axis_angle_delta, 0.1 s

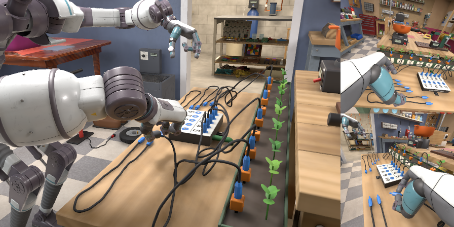R 793 -188 55, -28 37 -89, 67 74 10, 0, tips 24 44 133, 27 71 135, 9 56 79. L 692 287 192, 18 -62 -76, -96 -28 0, 50, tips 21 -9 153, 21 -106 154, 8 -54 93. Base. Camera 1084 -857 409, -35 86 -37, 93 37 0

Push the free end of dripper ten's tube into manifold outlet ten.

right position: 0.3 1.0 0.8; rotation: -0.35 -0.91 0.22 9.1; thumb: 0.1 0.6 -0.2; index: 0.1 -0.6 -0.3; middle: 0.0 0.0 0.0
left position: 0.0 0.0 0.0; gripper: 5.0; thumb: 0.1 0.0 0.0; index: 0.0 0.0 0.0; middle: 0.0 0.0 0.0
base: 0.0 0.0 0.0
